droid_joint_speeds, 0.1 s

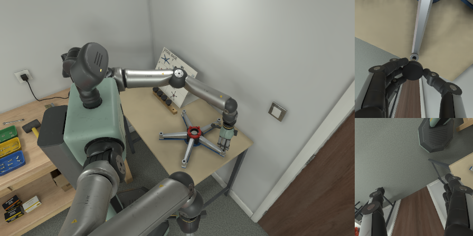R joints 16 122 -12 140 -69 24 53, 307 -413 327, 0 0 -100, 10 100 0, 126, tips 0 -75 145, 23 74 147, 0 74 147, -23 74 147. L joints 89 -1 -114 46 -66 17 6, 664 24 124, 4 -8 -100, 70 71 -3, 41, tips 0 28 144, 23 -20 145, 0 -32 147, -23 -23 146. Torso joints 877. Base. Camera 226 -628 1165, 15 65 -74, 97 -23 -1

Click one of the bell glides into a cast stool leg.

[0.00, 0.00, 0.00, 0.00, 0.00, 0.00, 0.00, 0.00, 0.000, 0.000, 0.000, 0.000, 0.000, 0.000, 0.000, 0.000, 0.000, 0.000, 0.000, 0.000, 0.00, 0.04, 0.01, 0.05, 0.00, -0.02, 0.01, 0.79, 0.000, 0.000, 0.000, 0.000, 0.000, 0.000, 0.000, 0.000, 0.000, 0.000, 0.000, 0.000, 0.000, 0.000, 0.000, 0.00]
